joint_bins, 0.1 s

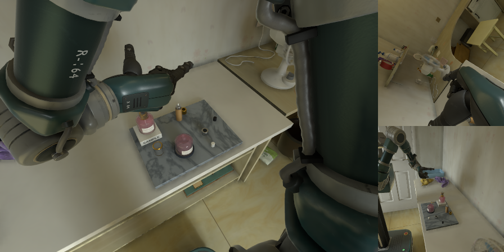R joints 154 -6 -131 122 -76 105 71, 439 -100 361, 89 -45 -4, -45 -86 -25, 72, tips 15 -12 123, 16 105 124, 6 44 75, -10 40 66, -21 39 60. Torso joints 584. Camera 123 -30 541, 59 -24 -77, -38 -92 0

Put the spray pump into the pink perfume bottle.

123 132 133 127 128 126 133 191 128 128 128 128 128 128 128 128 128 128 128 128 128 128 128 128
